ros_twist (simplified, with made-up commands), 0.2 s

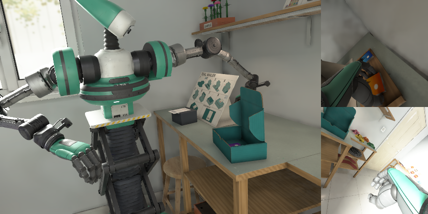R 432 -199 94, 22 22 -95, 65 69 31, 20, tips 15 29 124, 21 64 125, 4 64 125, -13 65 122, -27 67 110. L -6 797 23, -2 -2 -100, 98 -21 -1, 68, tips 15 -8 124, 21 -86 125, 4 -97 127, -13 -86 122, -27 -87 109. Base. Camera 1078 -243 422, -89 38 -23, 41 91 -9

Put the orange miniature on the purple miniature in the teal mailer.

right_twist: {linear: {x: 0.000, y: 0.000, z: 0.000}, angular: {x: 0.00, y: 0.00, z: 0.00}}
right_gripper: {position: 0.020}
right_thumb: {thumb_x: 0.000, thumb_y: 0.000, thumb_z: 0.000}
right_index: {index_x: 0.000, index_y: 0.000, index_z: 0.000}
right_middle: {middle_x: 0.000, middle_y: 0.000, middle_z: 0.000}
right_ring: {ring_x: 0.000, ring_y: 0.000, ring_z: 0.000}
right_little: {little_x: 0.000, little_y: 0.000, little_z: 0.000}
left_twist: {linear: {x: 0.000, y: 0.000, z: 0.000}, angular: {x: 0.00, y: 0.00, z: 0.00}}
left_gripper: {position: 0.061}
left_thumb: {thumb_x: 0.000, thumb_y: 0.000, thumb_z: 0.000}
left_index: {index_x: 0.000, index_y: 0.000, index_z: 0.000}
left_middle: {middle_x: 0.003, middle_y: 0.035, middle_z: -0.011}
left_ring: {ring_x: 0.000, ring_y: 0.000, ring_z: 0.000}
left_little: {little_x: 0.000, little_y: 0.000, little_z: 0.000}
cmd_vel: {linear: {x: 0.000, y: 0.000}, angular: {z: 0.00}}
